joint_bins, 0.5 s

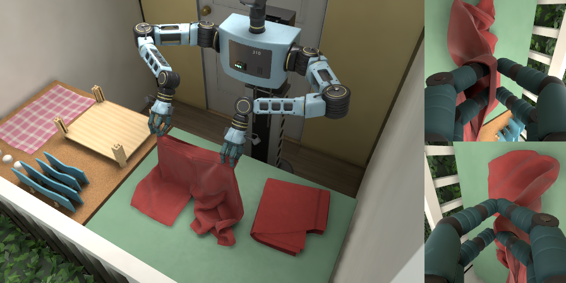R joints 102 60 -104 121 -122 68 70, 537 -210 268, 60 0 -80, -80 0 -60, 0, tips 19 -3 131, 19 6 132, -19 7 130, -19 -7 129. L joints 99 44 -101 117 -123 74 80, 538 126 268, 60 0 -80, 80 0 60, 0, tips 19 7 128, 19 -7 129, -19 -6 129, -19 7 129. Torso joints 745. Base. Camera 1243 538 1282, -56 -38 -74, -51 86 -6

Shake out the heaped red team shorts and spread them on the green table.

99 138 99 157 98 124 158 0 128 128 128 128 128 128 128 128 128 128 128 128 97 132 103 156 104 126 161 0 128 128 128 128 128 128 128 128 128 128 128 128 129 128 128 128
